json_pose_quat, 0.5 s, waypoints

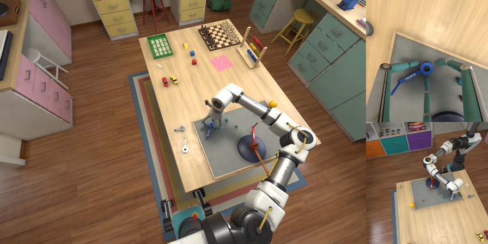R 588 -323 26, 0 0 -100, -15 -99 0, 54, tips 0 -33 200, 29 16 200, -29 17 200. Base. Camera 264 -27 925, 40 -12 -91, -31 -95 -1
{"arm": {"position": [0.588, -0.323, 0.026], "rotation": [0.002, -0.997, 0.077, 0.001], "gripper": 0.054, "thumb": [0.000, -0.033, 0.200], "index": [0.029, 0.016, 0.200], "middle": [-0.029, 0.017, 0.200]}, "base": [0.000, 0.000, 0.000]}

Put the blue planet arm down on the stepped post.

{"arm": {"rotation": [0.002, -0.997, 0.071, 0.001], "gripper": 0.034, "thumb": [0.000, -0.022, 0.200], "index": [0.020, 0.012, 0.200], "middle": [-0.019, 0.011, 0.200]}}
